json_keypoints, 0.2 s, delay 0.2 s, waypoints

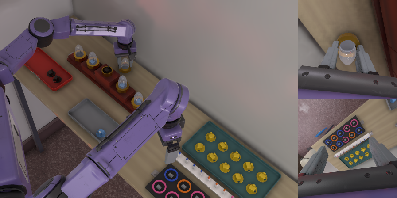R 520 -212 415, 0 0 -100, 0 100 0, 94. L 618 430 33, 0 0 -100, -98 17 0, 40. Base. Camera 260 -685 1323, 24 55 -80, 94 -35 5
{"right": {"points": [519.3, -212.4, 535.0, 519.4, -269.4, 415.0, 519.6, -155.4, 415.0]}, "left": {"points": [618.1, 429.7, 153.1, 588.6, 434.9, 33.1, 647.8, 424.5, 33.1]}, "base": [0.0, 0.0, 0.000]}

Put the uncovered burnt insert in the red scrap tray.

{"right": {"points": [519.6, -211.6, 535.3, 519.7, -268.6, 415.3, 519.9, -154.6, 415.3]}, "left": {"points": [617.9, 429.9, 164.6, 585.8, 435.4, 44.6, 650.0, 424.1, 44.6]}, "base": [0.9, 0.0, 0.001]}
